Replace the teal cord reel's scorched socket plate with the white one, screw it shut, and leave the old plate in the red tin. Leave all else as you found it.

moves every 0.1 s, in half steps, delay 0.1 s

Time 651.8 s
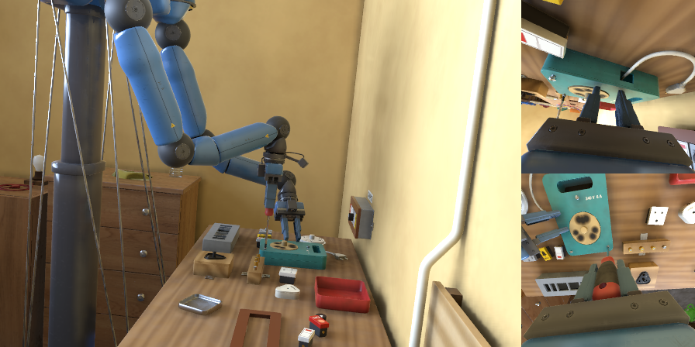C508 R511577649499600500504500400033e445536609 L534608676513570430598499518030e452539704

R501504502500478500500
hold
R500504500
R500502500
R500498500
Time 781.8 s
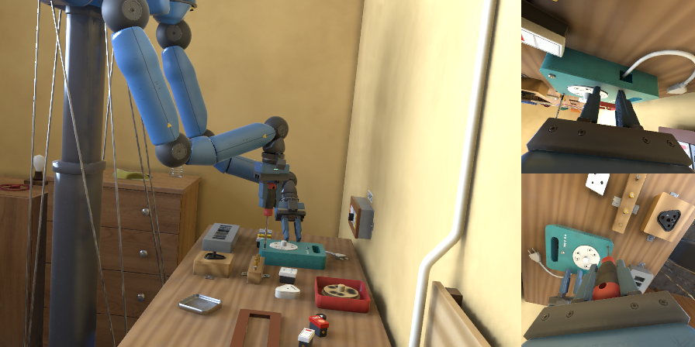C508 R511577649500600501405500468033e443536610 L534608676512570430599500517029e453539705

R500502500500614500500
R500502500500612500500
R500502500500614500500
R500502500500614500500
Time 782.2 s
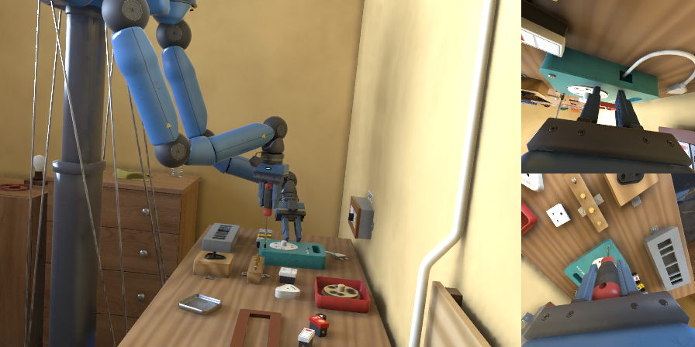C508 R511577649501600501414501552033e443536610 L534608676512570430599500517029e453539705

R500502500501612502500
R502502499501612502500
R500502500500614500500
R500502500500614500500
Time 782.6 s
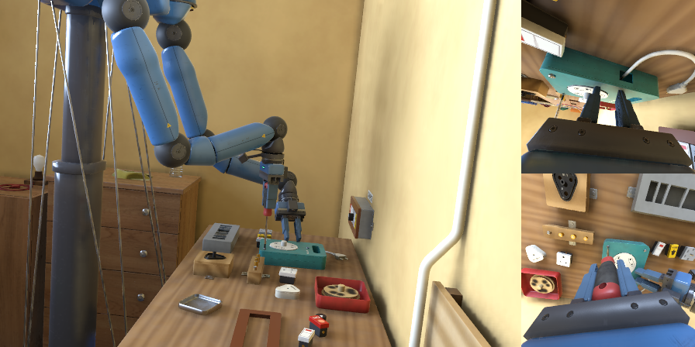C508 R511577649501600500484500599033e443536610 L534608676512570430599500517029e453539705

R500502500500614500500
R500502500501614502500
R500502500501612502500
R500502500500612500500
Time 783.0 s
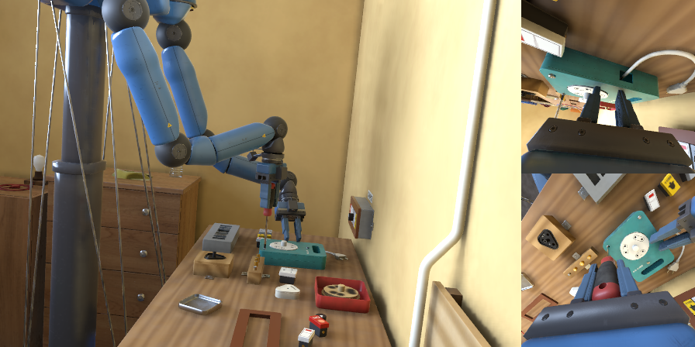C508 R511577649501600499566500576033e443536611 L534608676512570430599500517029e453539705

R500502500500612500500
R500502500502614499500
R500502500502614499500
R501502502500612500500
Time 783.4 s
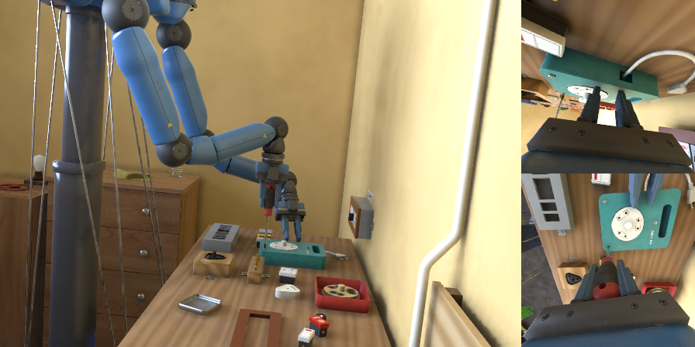C508 R511577649500600499600500499033e443536611 L534608676512570430599500517029e453539705

R501502502500612500500
R500502500502606499500
R500502500502566499500
R501502502500522500500
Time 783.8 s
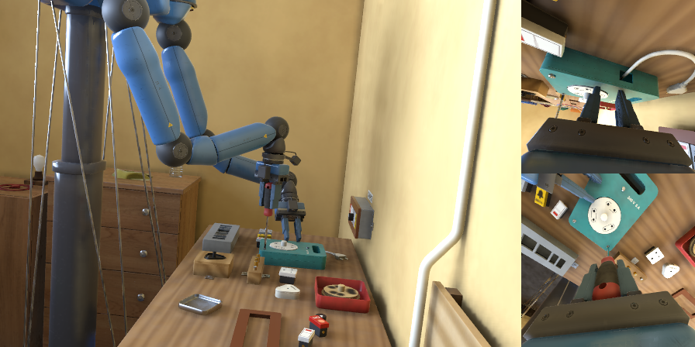C508 R511577649499600499573500432033e444536611 L534608676512570430599500517029e453539705

hold
hold
R500498500
R500494500502492499500
R501494502500452500500
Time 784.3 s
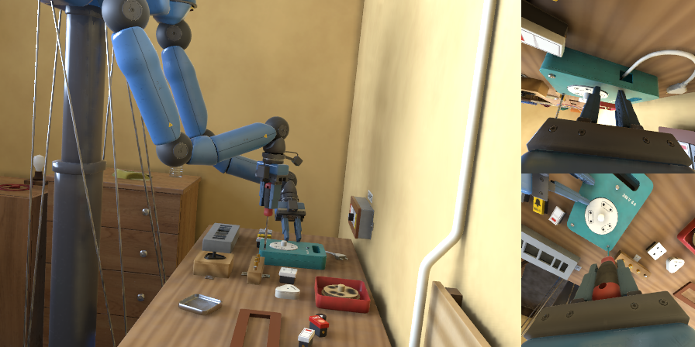C508 R511577649499600499566500425033e444536611 L534608676512570430599500517029e453539705

R501498502500408500500
R500500500500390500500
R502500499500388500500
R502498499500388500500
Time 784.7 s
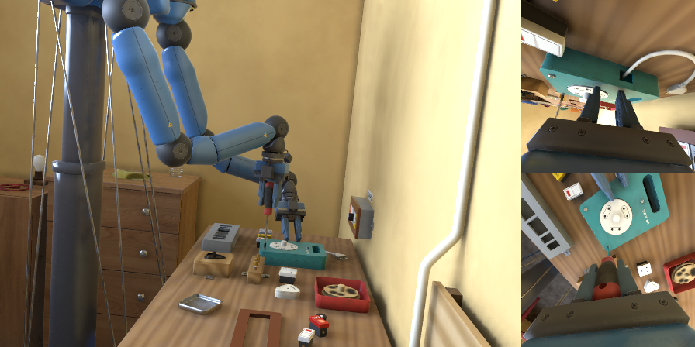C508 R511577649499600499593500464033e444536611 L534608676512570430599500517029e453539705

R502498499500388500500
R500500500500386500500
R501500502500386500500
R501500502500388500500
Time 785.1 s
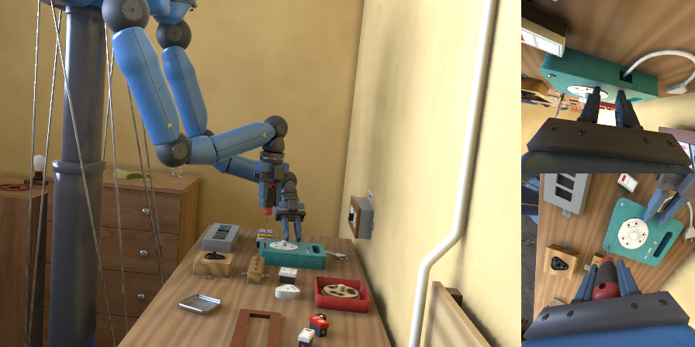C508 R511577649501600499582500557033e443536611 L534608676512570430599500517029e453539705

R500498500498386501500
R500500500500386500500
R502500499500388500500
R502500499500388500500
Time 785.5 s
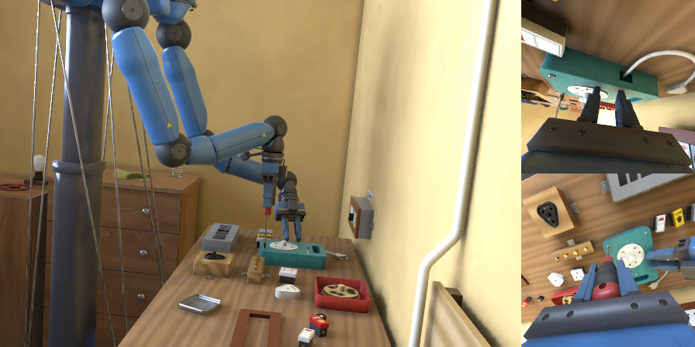C508 R511577649501600500509500600033e443536611 L534608676512570430599500517029e453539705

R501498502500388500500
R501498502500386500500
R500500500498386501500
R500500500498386501500
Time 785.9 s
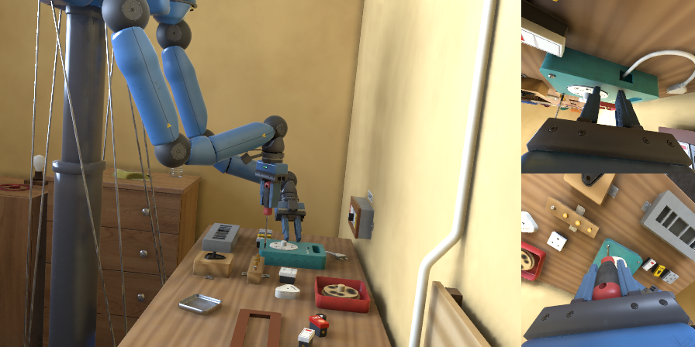C508 R511577649501600501430500572033e443536610 L534608676512570430599500517029e453539705

R498500501500388500500
R500498500500388500500
R500498500500386500500
R500500500500386500500
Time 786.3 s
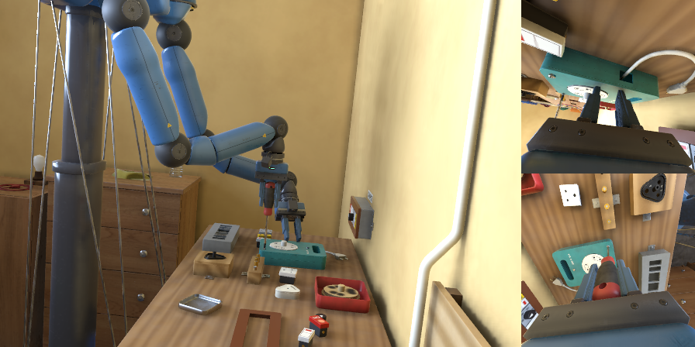C508 R511577649500600501400500493033e443536610 L534608676512570430599500517029e453539705

R500502500500396500500
R500504500500436500500
R500506500500486500500
R500504500500544500500
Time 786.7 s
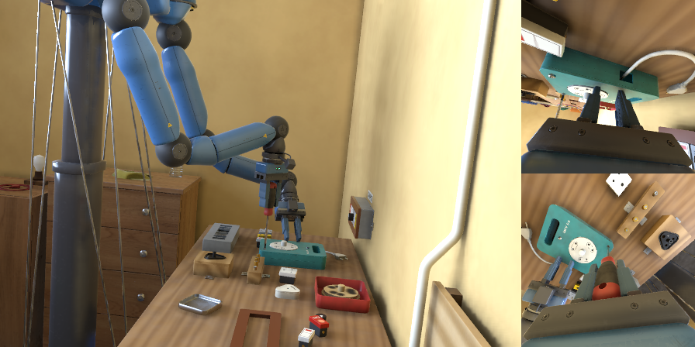C508 R511577649499600501429500430033e443536611 L534608676512570430599500517029e453539705

R500502500500590500500
R500502500500610500500
R502502499500612500500
R502502499500614500500
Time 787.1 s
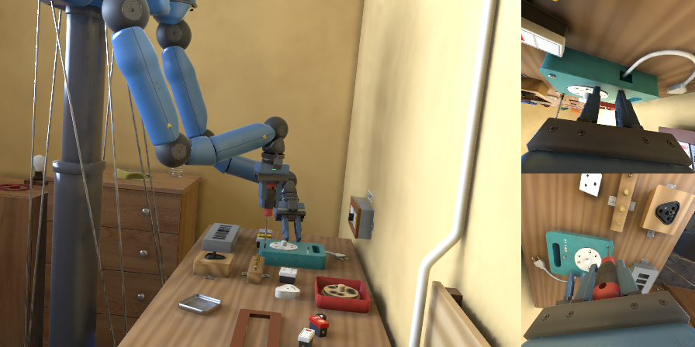C508 R511577649500600501402501478033e443536610 L534608676512570430599500517029e453539705

R500502500500614500500
R500502500500612500500
R500502500500612500500
R500502500500614500500
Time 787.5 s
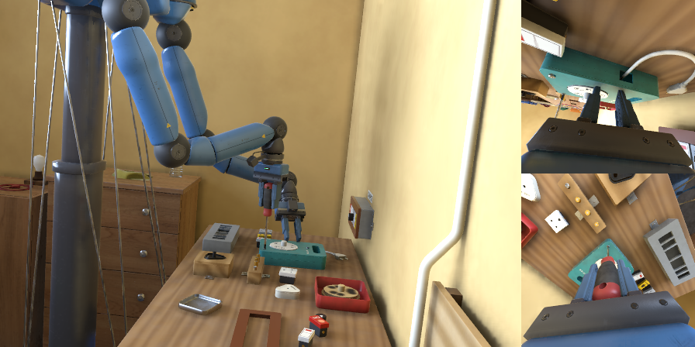C508 R511577649502600501420501560033e442536610 L534608676512570430599500517029e453539705

R500502500501614502500
R502502499501614502500
R500502500500614500500
R500502500500612500500
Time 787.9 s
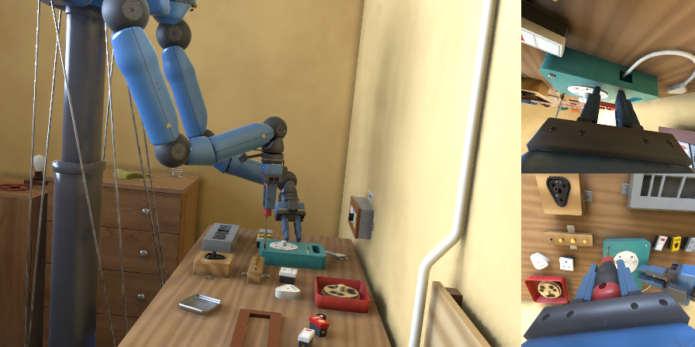C508 R511577649501600500495501600033e443536611 L534608676512570430599500517029e453539705

R500502500500612500500
R500502500501614502500
R500502500502614499500
R500502500502612499500
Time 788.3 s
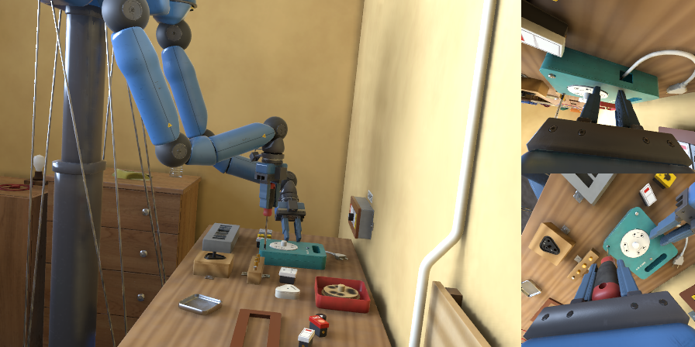C508 R511578649501600498573501568033e443536611 L534608676512570430599500517029e453539705

R500502500500612500500
R500502500500614500500
R500502500500614500500
R500502500502612499500
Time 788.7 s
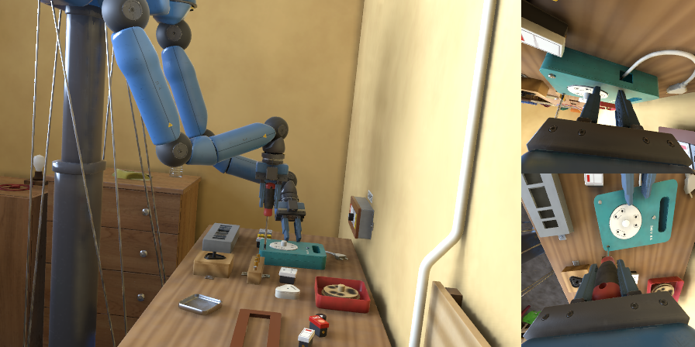C508 R511578649500600498600500499033e444536611 L534608676512570430599500517029e453539705

R500502500502606499500
R501502502500566500500
hold
hold
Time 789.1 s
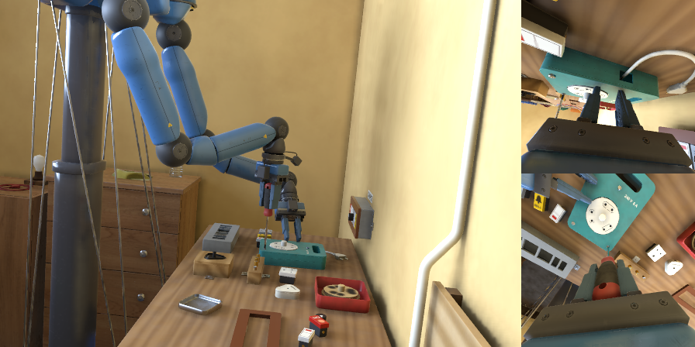C508 R511578649499600499567500426033e444536611 L534608676512570430599500517029e453539705

hold
R500498500
R500494500502492499500
R500494500500452500500
R503498501500408500500
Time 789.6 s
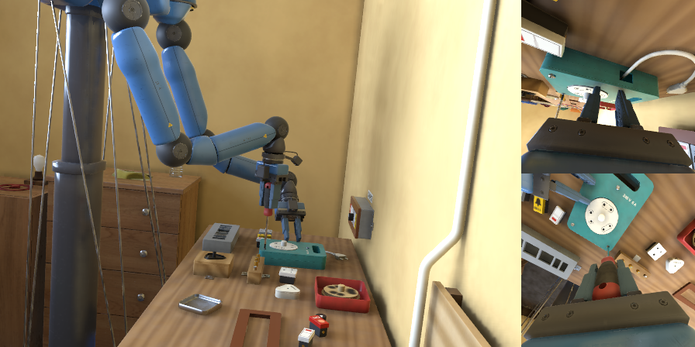C508 R511577649499600499568500427033e444536611 L534608676512570430599500517029e453539705

R503500501500390500500
R500500500500388500500
R500498500500386500500
R502498499500386500500
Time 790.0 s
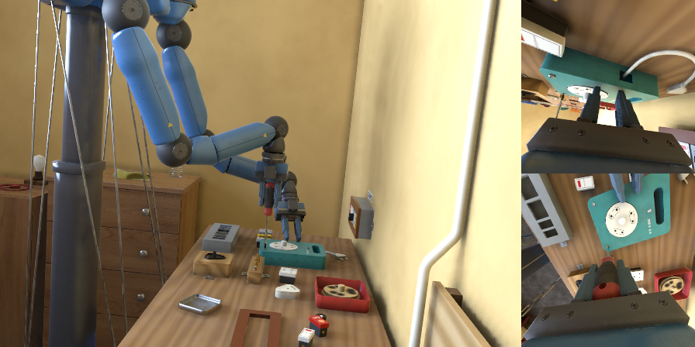C508 R511577649500600499600500495033e443536611 L534608676512570430599500517029e453539705

R502500499500388500500
R500500500500388500500
R500500500498386501500
R501498502498386501500
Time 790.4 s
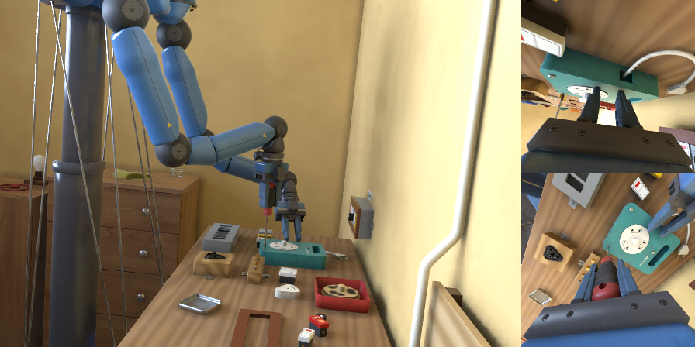C508 R511577649501600499568500573033e443536611 L534608676512570430599500517029e453539705

R501498502500388500500
R500500500500388500500
R500500500500388500500
R501498502500386500500
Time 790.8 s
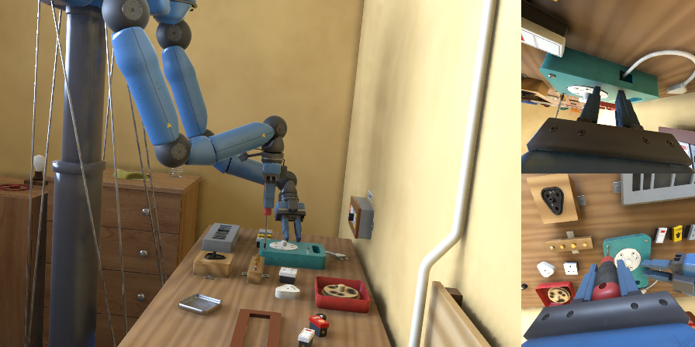C508 R511577649502600500488500599033e443536611 L534608676512570430599500517029e453539705

R500500500500386500500
R500500500500386500500
R500500500500388500500
R501498502498388501500
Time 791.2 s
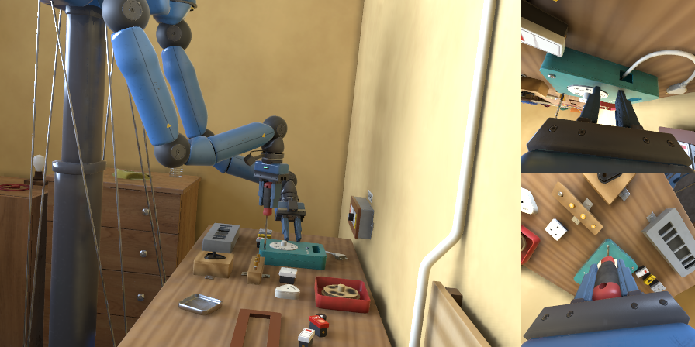C508 R511577649501600501423500563033e443536610 L534608676512570430599500517029e453539705

R500498500498388501500
R500500500500386500500
R500500500500386500500
R500500500500396500500
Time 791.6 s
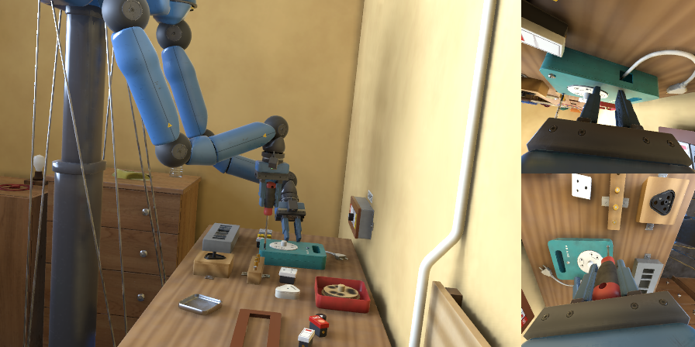C508 R511577649500600501402500482033e443536611 L534608676512570430599500517029e453539705

R500504500500436500500
R500506500500486500500
R500504500500544500500
R502502499500590500500
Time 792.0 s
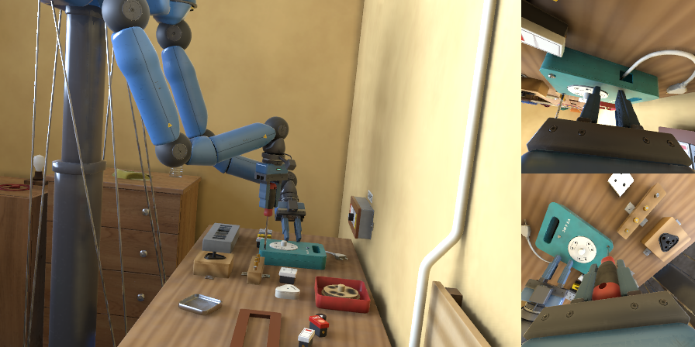C508 R511578649499600501428500430033e443536611 L534608676512570430599500517029e453539705

R502502499500610500500
R500502500500614500500
R500502500500614500500
R500502500500612500500
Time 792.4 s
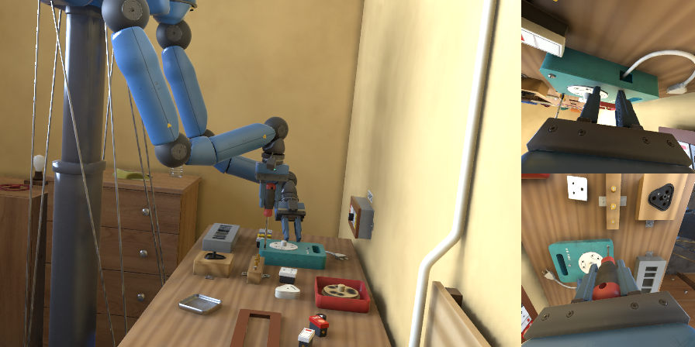C508 R511578649500600501400500500033e443536610 L534608676512570430599500517029e453539705

R500502500500612500500
R500502500500614500500
R502502499501614502500
R502502499501612502500
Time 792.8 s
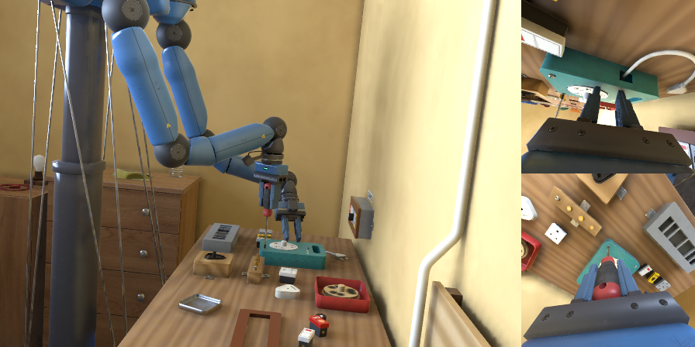C508 R511578649502600501428501569033e442536610 L534608676512570430599500517029e453539705

R500502500500612500500
R500502500500612500500
R500502500500614500500
R500502500500614500500
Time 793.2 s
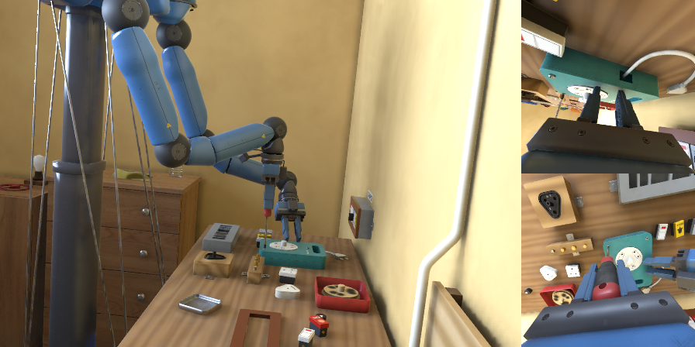C508 R511578649502600499516500599033e443536611 L534608676512570430599500517029e453539705

R500502500500614500500
R500502500501614502500
R500502500501612502500
R500502500500612500500
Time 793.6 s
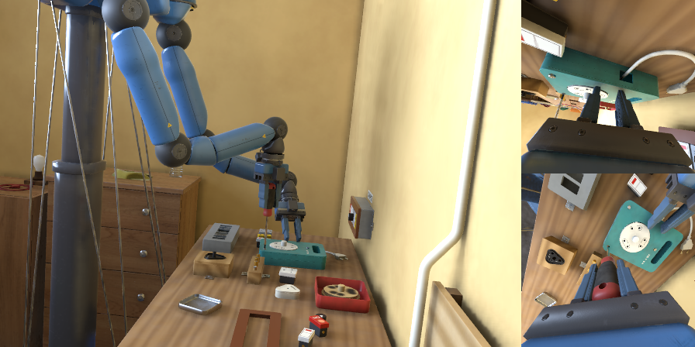C508 R511578649500600499586500550033e443536611 L534608676512570430599500517029e453539705

R500502500500614500500
R500502500500614500500
R501502502500614500500
R501502502500606500500
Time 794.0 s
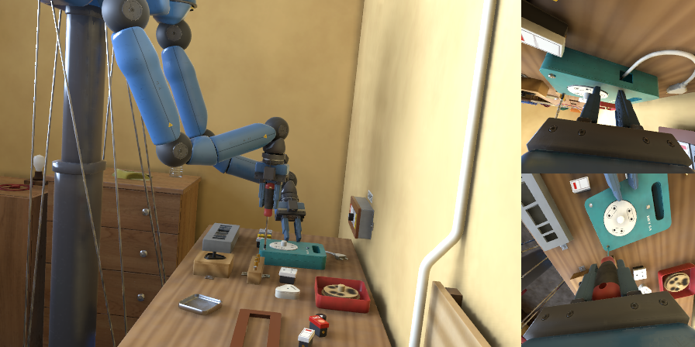C508 R511578649499600499594500467033e444536611 L534608676512570430599500517029e453539705

R500502500500564500500
R500502500502522499500
hold
hold
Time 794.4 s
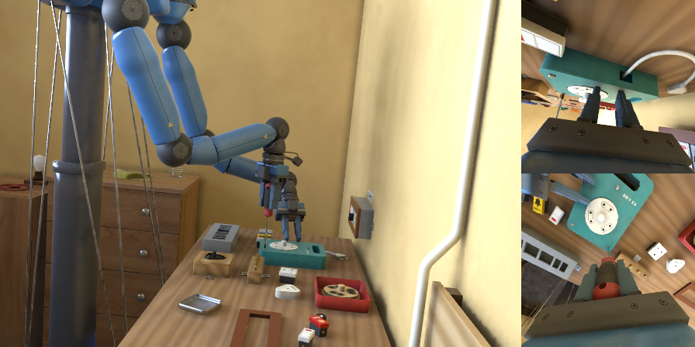C508 R511578649499600499566500425033e444536611 L534608676512570430599500517029e453539705

R501498502
R501494502500492500500
R501494502500454500500
R501498502500414500500
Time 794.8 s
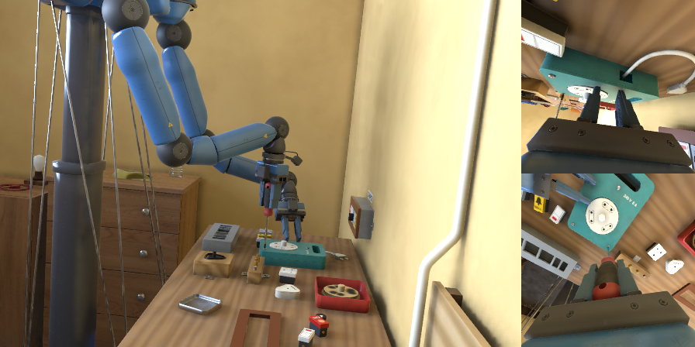C508 R511577649499600499571500430033e444536611 L534608676512570430599500517029e453539705

R500500500500398500500
R502500499500396500500
R502498499500396500500
R500498500500396500500
